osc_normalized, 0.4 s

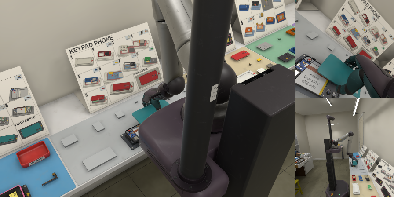R 421 -63 64, 0 0 -100, 100 3 0, 72, tips 16 5 124, 21 91 126, 4 91 125, -13 91 122, -28 88 109. Base. Camera -321 424 904, 64 -40 -66, -55 -84 -2

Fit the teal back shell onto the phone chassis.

[-0.145, 0.245, -0.075, 0.000, 0.000, 0.000, -0.19, 0.000, 0.000, 0.000, 0.000, 0.000, 0.000, 0.000, 0.000, 0.000, 0.000, 0.000, 0.000, 0.000, 0.000, 0.000, 0.000, 0.000, 0.000]
